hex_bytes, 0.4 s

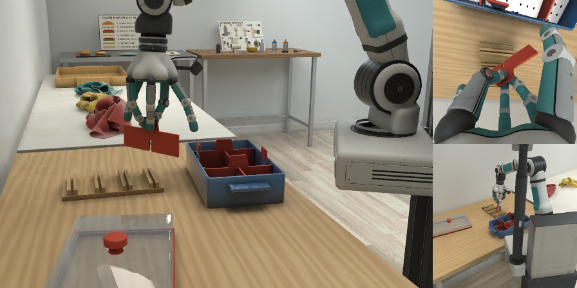R -138 235 1057, -5 100 -8, -52 -9 -85, 1, tips 0 -7 145, 90 -29 145, 6 7 147, -6 7 147, -90 -29 145. Base. Camera 1262, 0 26 97, 100 0 0

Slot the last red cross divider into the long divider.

A7A5F97437FB84C464FFF800800800800800800800800800800800800800800800800800800
